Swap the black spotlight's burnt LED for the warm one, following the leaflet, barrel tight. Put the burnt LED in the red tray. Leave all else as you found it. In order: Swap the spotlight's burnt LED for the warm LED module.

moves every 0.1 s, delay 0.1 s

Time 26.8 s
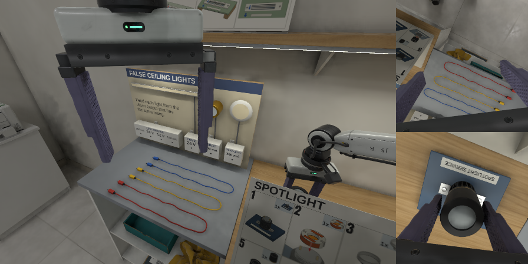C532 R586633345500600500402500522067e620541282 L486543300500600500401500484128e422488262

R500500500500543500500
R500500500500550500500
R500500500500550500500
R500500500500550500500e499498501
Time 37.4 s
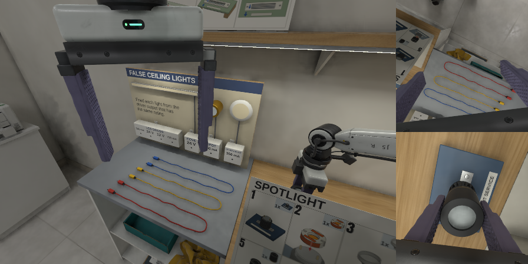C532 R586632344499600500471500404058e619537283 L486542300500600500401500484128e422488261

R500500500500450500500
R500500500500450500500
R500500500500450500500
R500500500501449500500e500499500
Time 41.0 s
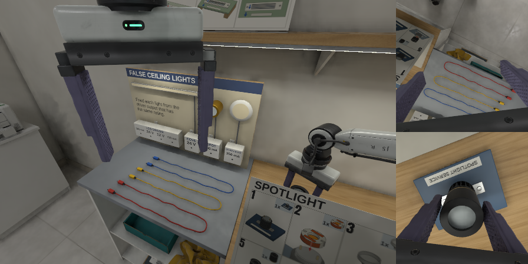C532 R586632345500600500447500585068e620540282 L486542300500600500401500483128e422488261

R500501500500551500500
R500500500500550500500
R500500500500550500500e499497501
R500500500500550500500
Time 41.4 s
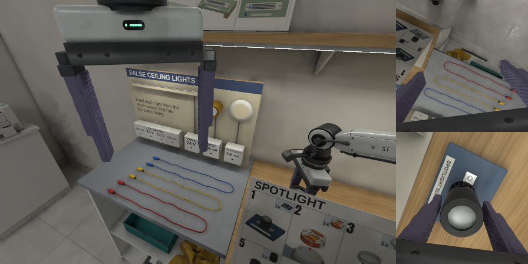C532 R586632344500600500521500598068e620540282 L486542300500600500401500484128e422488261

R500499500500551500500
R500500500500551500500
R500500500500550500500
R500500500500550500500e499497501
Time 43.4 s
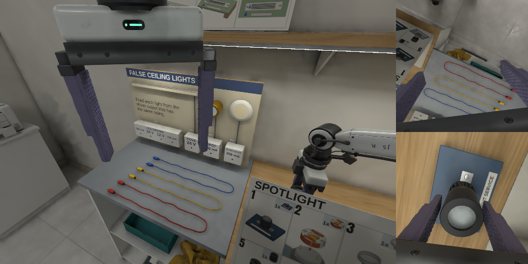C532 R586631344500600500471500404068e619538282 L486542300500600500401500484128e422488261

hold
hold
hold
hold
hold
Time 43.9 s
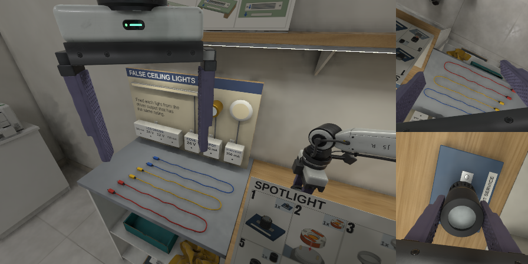C532 R586631344500600500471500404058e619538282 L486542300500600500401500484128e422488261

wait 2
R500500500500478500500
R500500500500455500500e499498501
R500500500500448500500
R500500500500448500500
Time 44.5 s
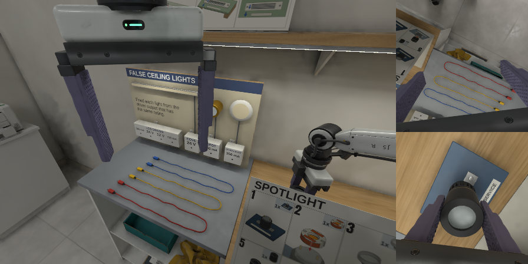C532 R586632344500600500504500400058e619537283 L486542300500600500401500484128e422488261

R500500500500448500500
R500500500500448500500
R500500500500448500500
R500500500500448500500e500500500
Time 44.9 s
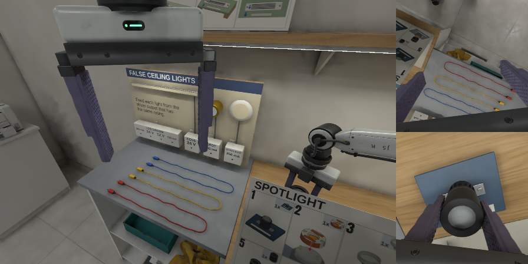C532 R586632344500600500574500433058e619538282 L486542300500600500401500484128e422488261

R500500500500448500500
R500500500500448500500
R500500500500448500500
R500500500500448500500e499499501
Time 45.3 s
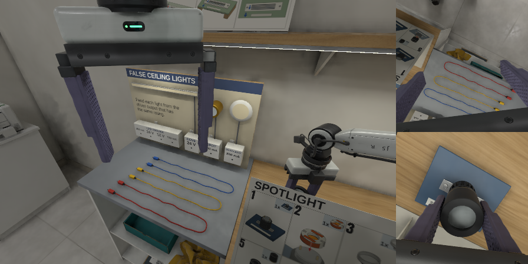C532 R586632344500600500600500505058e620539282 L486543300500600500401500484128e422488262

R500500500500448500500
R500500500500448500500
R500500500500448500500
R500500500500448500500
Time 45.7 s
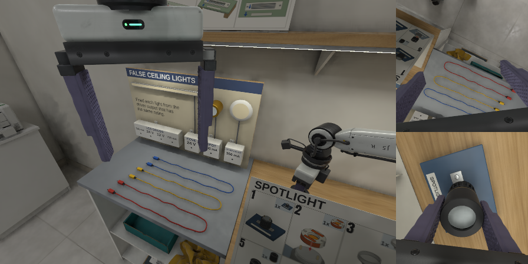C532 R586631344500600500567500575058e620539282 L486542300500600500401500484128e422488261

R500500500500448500500e499498501
R500500500500448500500
R500500500500448500500
R500500500500448500500
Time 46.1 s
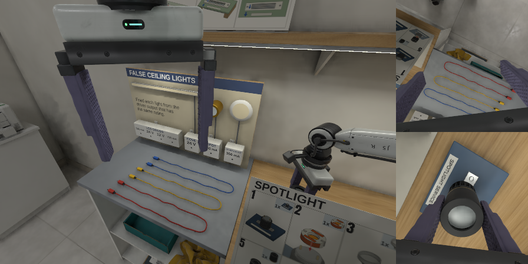C532 R586631344500600500494500600058e620539282 L486542300500600500401500484128e423488261

R500500500500448500500
R500500500500449500500e500500500
R500499500500456500500
R500498500500464500500
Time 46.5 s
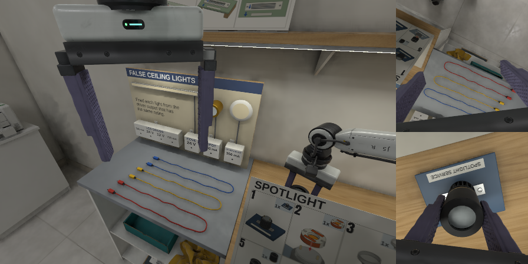C532 R586631344500600500425500566058e620540282 L486542300500600500401500484128e422488261

R500497500500471500500
R500497500500477500500
R500499499500487500500
hold
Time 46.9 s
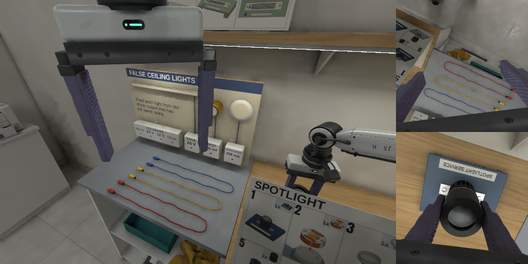C532 R586630345500600500403500526058e620540282 L486542300500600500401500484128e422488261

hold
R500500501500500500500
hold
R500499500
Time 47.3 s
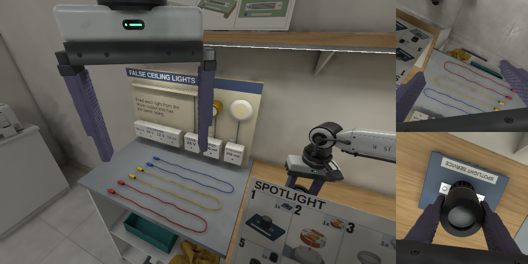C532 R586630344500600500402500522058e620540282 L486542300500600500401500484128e422488261

R500498500500499500500
R500495500500495500500
R500490500500491500500
R500481500500493500500
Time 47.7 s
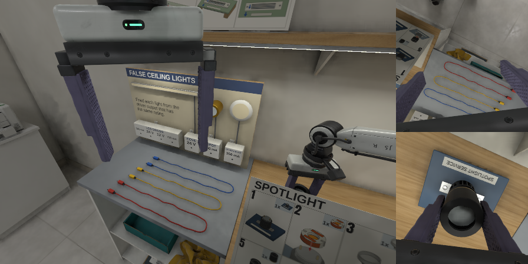C532 R586629344500600500401500517058e620540281 L486542300500600500401500484128e422488261

R500474500e501489498
R500473500
R500476499
R500486500
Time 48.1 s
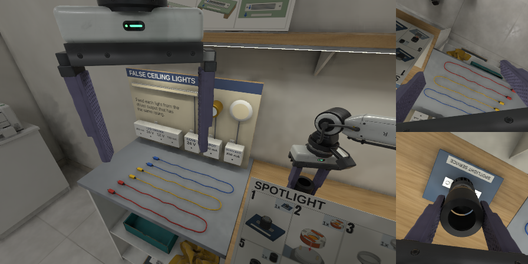C532 R586619344500600500401500512058e621537280 L486542300500600500401500484128e422488261

hold
R500500500
hold
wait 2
R514500495500504500500
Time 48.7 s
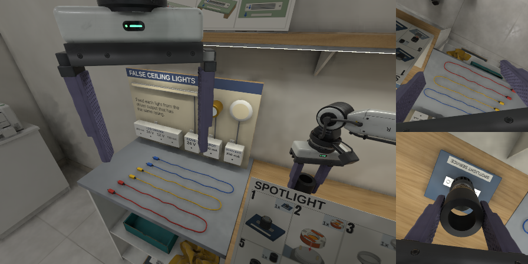C532 R586616344500600500401500513058e622536280 L486542300500600500401500484128e422488261

R530499489500510500500
R542500484500514500500
R547504483500515500500
R547512483500515500500
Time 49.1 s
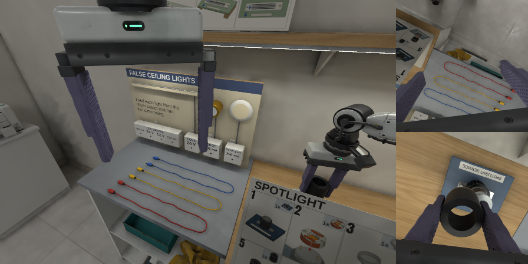C532 R597616340500600500403500525058e627537272 L485542300500600500401500484128e422488261

R545520483500515500500
R543526483499515500500
R543528484500514499500
R543528485500514499500
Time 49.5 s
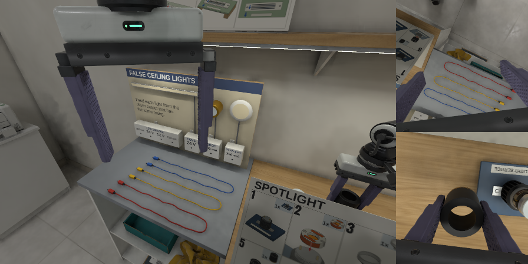C532 R617624333499600500412499547058e633542261 L486542300500600500401500484128e422488262

R542527485500514500500
R540528485500514500500
R536529487500512499500
R524527492501507499500
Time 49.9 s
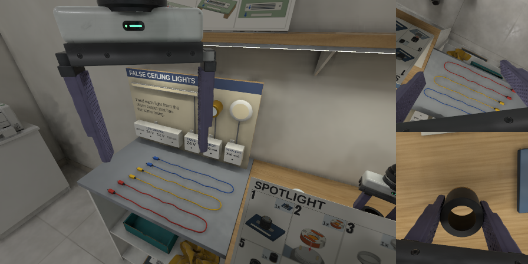C532 R635637326499600500424500564058e635544256 L486542300500600500401500484128e422488261

R510523497501503499500
R502517499
R500511500
R500505500
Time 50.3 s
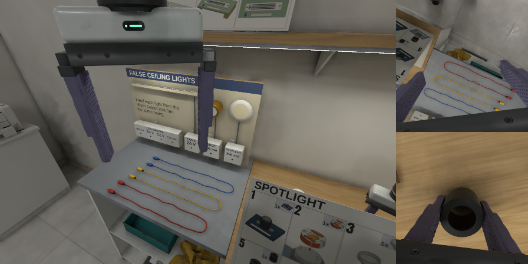C532 R642647324500600500428500570058e635546257 L486542300500600500401500484128e422488261

hold
hold
R500501500500500500522
hold
hold
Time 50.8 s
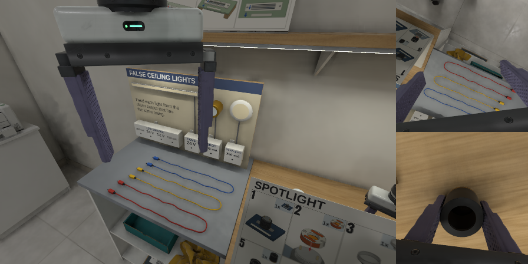C532 R642648324500600500428500570058e635546258 L486542300500600500401500484128e422488262

R500501500
hold
hold
R500486500
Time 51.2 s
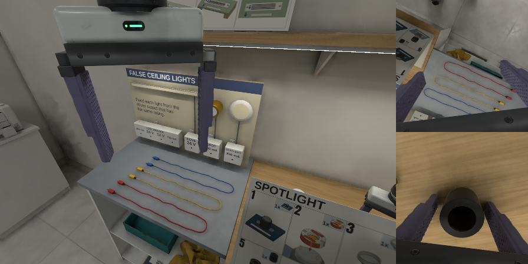C532 R642649324500600500428500570080e634546258 L486542300500600500401500484128e422488261

R499471500
R497460501
R494457502500500500486
R480464507
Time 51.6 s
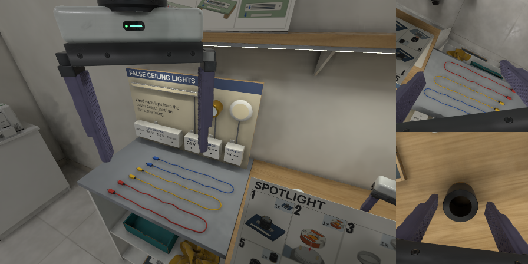C532 R641635324500600501428500570080e636545253 L486542300500600500401500484128e422488262

R465475513
R458482516
R455485517e493491520 Le501500500
R455486516
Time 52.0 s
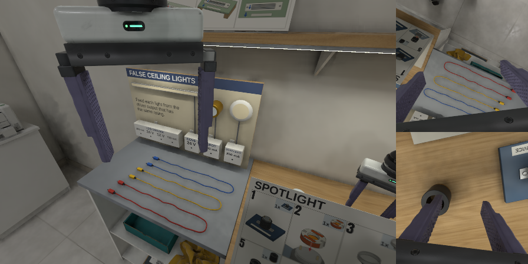C532 R626625330501600501428500570066e635544255 L486542300500600500401500484128e422488261

R455485517
R455489516
R454491517
R454494517
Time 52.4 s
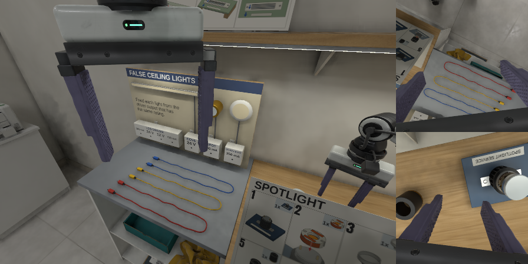C532 R606619337501600500428500570066e631539265 L486542300500600500401500484128e423488261

R455497516500500501500
R462500514
R471500511e486494518
R484500506
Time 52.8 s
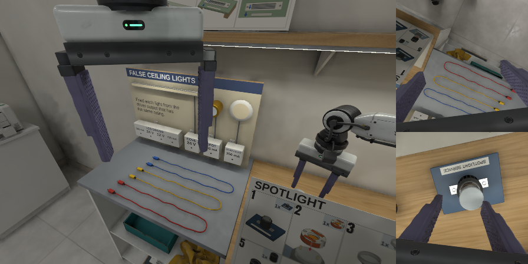C532 R588618343500600500428500570066e624537277 L486542300500600500401500484128e423488261

hold
hold
hold
R500509500500500500494
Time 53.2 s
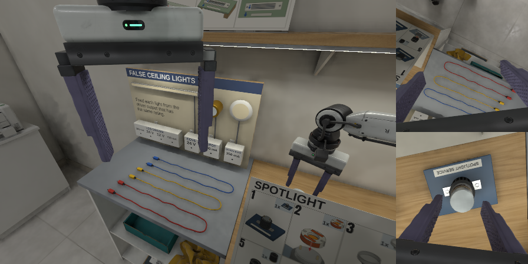C532 R586618344500600500428500570066e621536280 L486542300500600500401500484128e422488261

R500516500
R500513500
R500506500
hold
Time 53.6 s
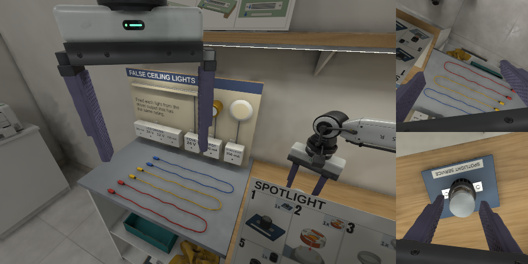C532 R586623344500600500428500570060e621537280 L486542300500600500401500484128e422488261

hold
R500500500500500500474
hold
hold
